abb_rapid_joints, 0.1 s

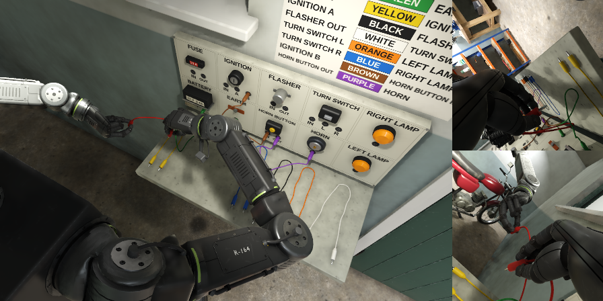R joints 51 39 -64 105 107 -43 -58, 448 21 182, 8 49 -87, -10 87 48, 3, tips 12 30 105, 21 46 106, 5 46 106, -9 36 47, -18 35 43. L joints 55 78 -84 125 127 -25 -160, 416 164 161, 76 -51 -40, 63 72 30, 7, tips 13 -29 105, 19 -48 105, 5 -49 105, -8 -35 48, -18 -35 43. Torso joints 765. Base. Camera 83 -365 868, 47 27 -84, 48 -88 -1
T_ROB_R: MoveAbsJ [50.7,38.8,-64.1,104.7,106.7,-43.3,-58.1], vmax, fine, tool0;
T_ROB_R: g_MoveTo 3.3;
T_ROB_R: Set_thumb [11.6,30.0,105.2];
T_ROB_R: Set_index [20.6,46.2,106.4];
T_ROB_R: Set_middle [5.5,45.7,105.7];
T_ROB_R: Set_ring [-8.9,35.9,46.7];
T_ROB_R: Set_little [-18.2,34.6,42.7];
T_ROB_L: MoveAbsJ [55.3,78.3,-84.1,124.6,126.8,-25.0,-159.7], vmax, fine, tool0;
T_ROB_L: g_MoveTo 6.8;
T_ROB_L: Set_thumb [13.1,-28.6,104.6];
T_ROB_L: Set_index [19.3,-47.6,105.4];
T_ROB_L: Set_middle [5.1,-48.5,104.8];
T_ROB_L: Set_ring [-8.4,-34.9,47.6];
T_ROB_L: Set_little [-18.3,-34.7,43.4];
Set_torso [765.5];
Set_base [0.0,0.0,0.0];

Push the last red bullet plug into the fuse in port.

T_ROB_R: MoveAbsJ [50.4,39.2,-63.8,104.8,107.1,-43.5,-58.7], vmax, fine, tool0;
T_ROB_R: g_MoveTo 0.0;
T_ROB_R: Set_thumb [13.9,43.1,101.2];
T_ROB_R: Set_index [18.6,39.5,103.7];
T_ROB_R: Set_middle [4.5,39.1,103.1];
T_ROB_R: Set_ring [-9.1,36.2,46.3];
T_ROB_R: Set_little [-17.9,34.6,42.8];
T_ROB_L: MoveAbsJ [55.7,78.0,-84.4,124.9,125.6,-24.7,-158.3], vmax, fine, tool0;
T_ROB_L: g_MoveTo 0.0;
T_ROB_L: Set_thumb [14.2,-42.0,100.1];
T_ROB_L: Set_index [18.1,-40.0,102.7];
T_ROB_L: Set_middle [5.2,-43.2,102.2];
T_ROB_L: Set_ring [-8.5,-34.6,48.2];
T_ROB_L: Set_little [-18.0,-34.7,43.4];
Set_base [-0.8,37.0,0.0];
